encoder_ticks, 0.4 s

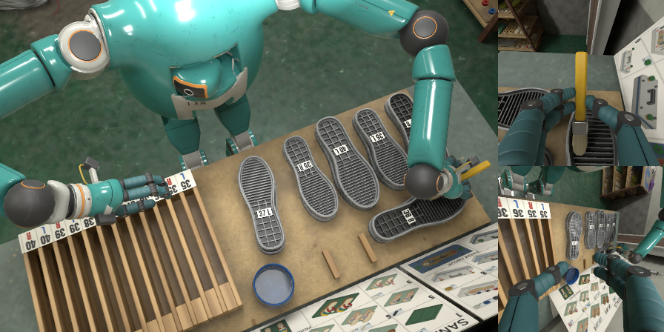R joints 74 95 -42 112 140 -70 -53, 397 -204 307, 1 71 -70, -1 70 71, 36, tips 0 -27 146, 12 26 147, -12 26 147. L joints 98 60 -100 73 -114 94 36, 569 473 115, 0 73 -69, 100 -1 -1, 10, tips 0 13 145, 12 -14 146, -12 -13 146. Torso joints 464. Base. Camera 718 -125 1118, -35 13 -93, 39 92 -2
2885,3124,1569,3326,3644,1246,1441,36,0,-27,146,12,26,147,-12,26,147,3158,2731,915,2882,749,3120,2453,10,0,13,145,12,-14,146,-12,-13,146,464,0,0,2048

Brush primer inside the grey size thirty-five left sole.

2885,3123,1569,3326,3644,1246,1442,36,0,-27,146,12,26,147,-12,26,147,3138,2761,911,2817,732,3061,2379,0,0,-10,133,12,4,138,-12,4,139,464,0,0,2048
